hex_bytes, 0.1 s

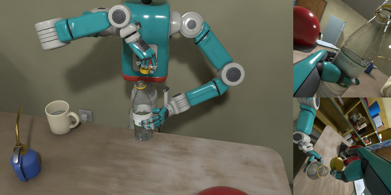R 10 454 681, -1 100 1, 85 1 -53, 27, tips 10 11 82, 16 48 83, 4 48 83, -6 28 40, -14 26 36. L 5 638 667, -99 7 -13, -12 19 98, 54, tips 12 3 83, 14 -62 84, 2 -61 83, -8 -60 81, -19 -60 72. Camera 739, 2 64 77, 100 -3 0

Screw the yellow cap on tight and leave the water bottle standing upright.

8338638467F98037B8D1080080080080080080080080080080080080080080080080181C7828068327A762F800800800800800800800800800800800800800800800
